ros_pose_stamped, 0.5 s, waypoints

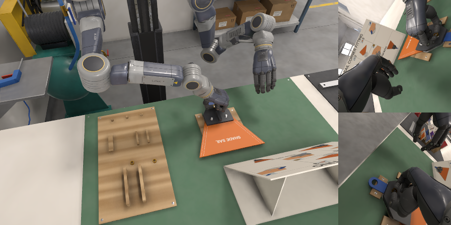R 399 203 13, 0 -1 -100, 2 100 -1, 1, tips 18 35 106, 18 57 108, 6 44 69, -10 40 61, -21 40 55. L 400 377 96, 33 18 -93, -83 52 -20, 30, tips 15 -24 125, 21 -69 126, 4 -69 125, -12 -70 122, -27 -72 109. Base. Camera 909 -79 699, -61 11 -78, 22 98 -3
right_pose: {position: {x: 0.3988, y: 0.2025, z: 0.0133}, orientation: {x: 0.012, y: 1.000, z: -0.004, w: 0.003}}
right_gripper: {position: 0.0006}
right_thumb: {thumb_x: 0.0176, thumb_y: 0.0350, thumb_z: 0.1059}
right_index: {index_x: 0.0184, index_y: 0.0574, index_z: 0.1076}
right_middle: {middle_x: 0.0062, middle_y: 0.0437, middle_z: 0.0692}
right_ring: {ring_x: -0.0095, ring_y: 0.0402, ring_z: 0.0611}
right_little: {little_x: -0.0208, little_y: 0.0402, little_z: 0.0554}
left_pose: {position: {x: 0.3998, y: 0.3774, z: 0.0960}, orientation: {x: -0.489, y: 0.851, z: -0.007, w: 0.193}}
left_gripper: {position: 0.0301}
left_thumb: {thumb_x: 0.0146, thumb_y: -0.0241, thumb_z: 0.1248}
left_index: {index_x: 0.0210, index_y: -0.0692, index_z: 0.1259}
left_middle: {middle_x: 0.0041, middle_y: -0.0694, middle_z: 0.1254}
left_ring: {ring_x: -0.0124, ring_y: -0.0699, ring_z: 0.1217}
left_little: {little_x: -0.0271, little_y: -0.0723, little_z: 0.1092}
base: {forward: 0.0000, left: 0.0000, turn_left: 0.000}

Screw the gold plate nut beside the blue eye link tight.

right_pose: {position: {x: 0.3981, y: 0.2024, z: 0.0139}, orientation: {x: 0.059, y: 0.998, z: -0.003, w: -0.003}}
right_gripper: {position: 0.0039}
right_thumb: {thumb_x: 0.0175, thumb_y: 0.0317, thumb_z: 0.1061}
right_index: {index_x: 0.0183, index_y: 0.0596, index_z: 0.1070}
right_middle: {middle_x: 0.0062, middle_y: 0.0437, middle_z: 0.0698}
right_ring: {ring_x: -0.0095, ring_y: 0.0402, ring_z: 0.0619}
right_little: {little_x: -0.0205, little_y: 0.0400, little_z: 0.0554}
left_pose: {position: {x: 0.4000, y: 0.3772, z: 0.0959}, orientation: {x: -0.489, y: 0.851, z: -0.006, w: 0.193}}
left_gripper: {position: 0.0298}
left_thumb: {thumb_x: 0.0148, thumb_y: -0.0240, thumb_z: 0.1248}
left_index: {index_x: 0.0210, index_y: -0.0690, index_z: 0.1258}
left_middle: {middle_x: 0.0041, middle_y: -0.0691, middle_z: 0.1256}
left_ring: {ring_x: -0.0125, ring_y: -0.0699, ring_z: 0.1217}
left_little: {little_x: -0.0271, little_y: -0.0722, little_z: 0.1092}
base: {forward: 0.0001, left: 0.0000, turn_left: 0.000}
